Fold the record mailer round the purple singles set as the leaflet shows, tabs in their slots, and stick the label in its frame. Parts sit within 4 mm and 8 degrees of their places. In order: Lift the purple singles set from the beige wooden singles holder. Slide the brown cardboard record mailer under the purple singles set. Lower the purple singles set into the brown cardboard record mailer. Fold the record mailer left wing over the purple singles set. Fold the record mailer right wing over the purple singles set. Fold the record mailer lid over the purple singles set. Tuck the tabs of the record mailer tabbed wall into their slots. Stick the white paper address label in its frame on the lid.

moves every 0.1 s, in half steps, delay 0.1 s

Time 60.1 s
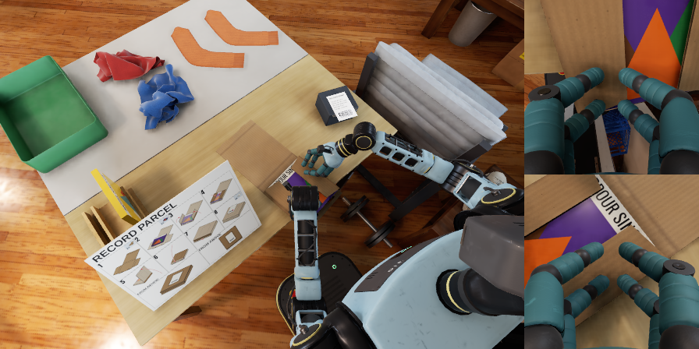C567 R541733359437576486478500597013t519485631i519514631m481513631r481490630e644696333 L536735322516598515574478564013t519514631i519485632m481486631r481515631e531711244

Rm500501501r500492503 Li500496502
Rr500492503 Li500497502
Rm500502501r500491503
hold
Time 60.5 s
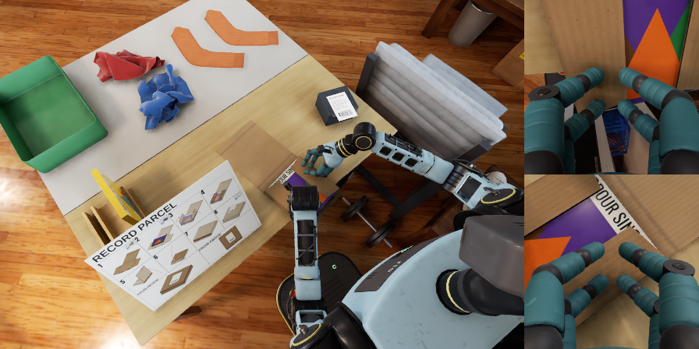C567 R541733359437576486478500598012t519486631i519514631m481513631r481488630e644696333 L536735322516598515574478564012t519514631i519485632m481486631r481515631e531711244

hold
Rr500492502 Li500497501
hold
R500510498m500503501
R500514498500502500500
R506514497500504500500
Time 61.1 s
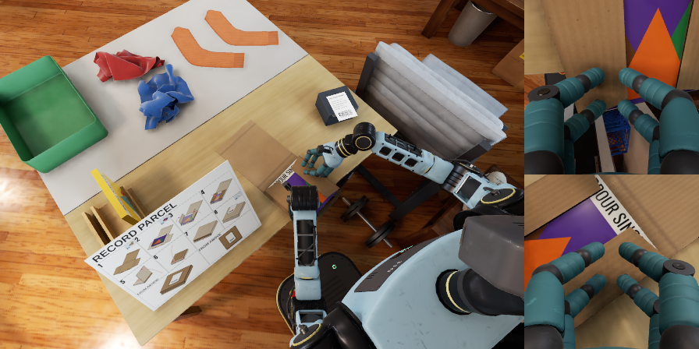C567 R541733359437576486478500598012t519486631i519515631m481513631r481486631e644696333 L536735322516598515574478564012t519514631i519486631m481487631r481515631e531711244

R509514495500508500500 Lm500489503
R515514494498510498500m500503502 Li500497502
R519514493498512498500r500492503
R521514493498512498500
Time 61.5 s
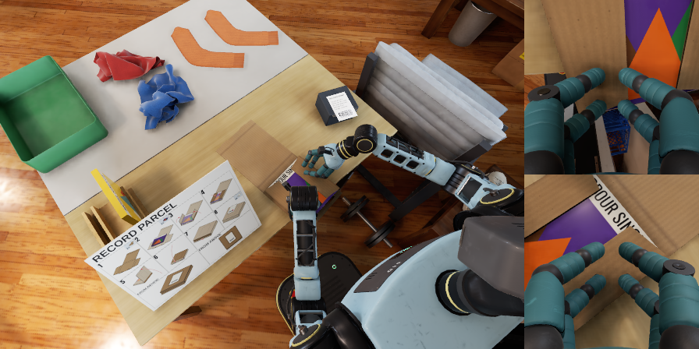C567 R541733358436576489481499598012t519486631i519515631m481515631r481486631e646697332 L536735322516598515574478564011t519514631i519486631m481487631r481515631e531711244

R521514493498514498500 Lm500488503
R521516493498514498500r500495502
R521516491498512498500m500499500 Lm500487503
R517516494m500498499r500496501
